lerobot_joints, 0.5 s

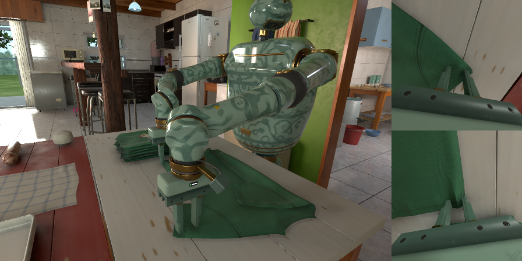R joints 89 3 -93 63 111 -97 5, 554 4 14, -1 1 -100, 100 -8 -1, 26. L joints 91 20 -97 28 123 -92 -59, 666 315 14, -1 0 -100, 100 -7 -1, 29. Torso joints 262. Base. Camera 876 643 338, -55 -79 -29, -82 57 2
{"right_j1.pos": 88.7, "right_j2.pos": 3.5, "right_j3.pos": -93.4, "right_j4.pos": 63.4, "right_j5.pos": 111.0, "right_j6.pos": -96.8, "right_j7.pos": 5.0, "right_grip.pos": 23, "left_j1.pos": 91.1, "left_j2.pos": 20.3, "left_j3.pos": -97.3, "left_j4.pos": 27.5, "left_j5.pos": 123.1, "left_j6.pos": -92.3, "left_j7.pos": -59.2, "left_grip.pos": 26, "t1.pos": 261.8, "forward.pos": 0.0, "left.pos": 0.0, "turn_left.pos": 0.0}

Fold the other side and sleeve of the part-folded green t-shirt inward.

{"right_j1.pos": 88.6, "right_j2.pos": 3.8, "right_j3.pos": -93.9, "right_j4.pos": 64.8, "right_j5.pos": 110.4, "right_j6.pos": -96.6, "right_j7.pos": 6.1, "right_grip.pos": 13, "left_j1.pos": 91.0, "left_j2.pos": 22.4, "left_j3.pos": -97.7, "left_j4.pos": 31.6, "left_j5.pos": 122.6, "left_j6.pos": -91.7, "left_j7.pos": -57.3, "left_grip.pos": 13, "t1.pos": 261.3, "forward.pos": 0.0, "left.pos": 0.1, "turn_left.pos": 0.0}
